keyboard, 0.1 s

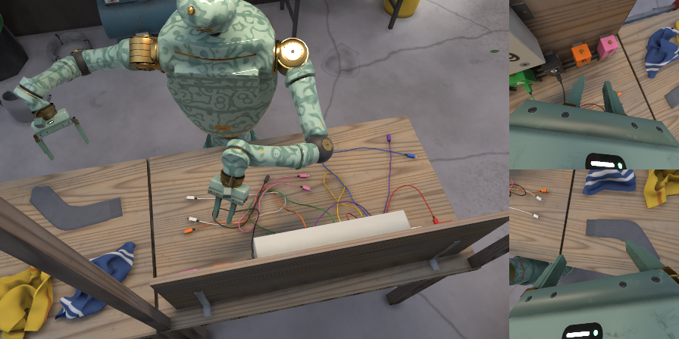R -635 1056 684, 27 86 -44, -85 0 -53, 110. L -108 1058 434, -24 80 -55, -92 -1 39, 34. Base. Camera 1320, -1 87 49, 100 1 0

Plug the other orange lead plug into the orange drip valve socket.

L> a21 f12 w6 i1 e5
